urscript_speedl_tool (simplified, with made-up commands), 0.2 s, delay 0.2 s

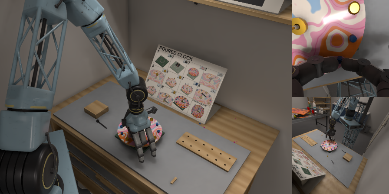R -23 854 826, 0 100 0, 52 0 -86, 4, tips 0 -15 158, 30 95 176, 0 12 160, -30 96 176. Camera 1778, 1 59 80, 100 -2 0

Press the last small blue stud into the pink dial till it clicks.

speedl(in_tool([0.000, 0.000, 0.031, 0.00, 0.00, 0.00]), a=5)
rq_move(255)
set_thumb([0.000, 0.000, 0.000])
set_index([0.000, 0.000, 0.000])
set_middle([0.000, 0.000, 0.000])
set_ring([0.000, 0.000, 0.000])
